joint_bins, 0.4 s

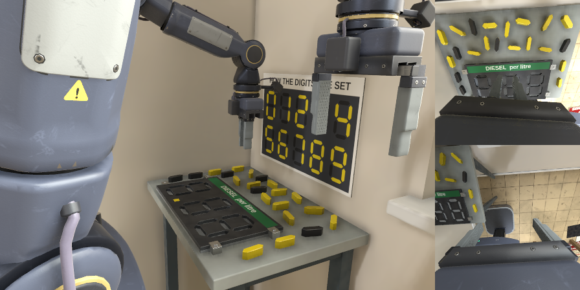R joints -24 14 -5 91 -18 83 22, 423 -170 277, 0 0 -100, 0 -100 0, 110. L joints -5 30 -5 83 -19 69 -2, 518 248 160, -1 0 -100, -17 -99 0, 22. Torso joints 536. Base. Camera 102 -439 360, 42 87 -25, 90 -44 0

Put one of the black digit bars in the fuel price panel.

128 128 128 128 128 128 128 255 151 179 129 95 127 103 100 50 128 128 128 128
